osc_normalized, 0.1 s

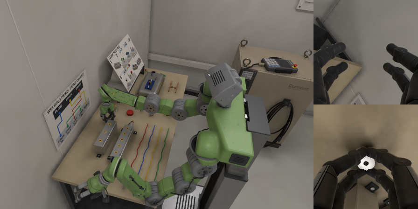R 705 -192 19, 0 1 -100, -71 -70 -1, 0, tips 19 -3 146, 18 7 147, -18 7 146, -18 -6 147. L 562 395 147, 60 24 -76, 51 62 60, 64, tips 18 40 147, 18 -40 147, -18 -39 146, -18 39 146. Base. Camera 195 797 1136, 13 -74 -66, -97 -23 7

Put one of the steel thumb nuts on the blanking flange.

[-0.005, -0.002, 0.035, 0.000, 0.000, 0.000, 1.00, 0.000, 0.000, 0.000, 0.000, 0.000, 0.000, 0.000, 0.000, 0.000, 0.000, 0.000, 0.000, 0.002, -0.001, -0.001, 0.000, 0.000, 0.000, -0.02, 0.000, 0.000, 0.000, 0.000, 0.000, 0.000, 0.000, 0.000, 0.000, 0.000, 0.000, 0.000, 0.000, 0.000, 0.000]
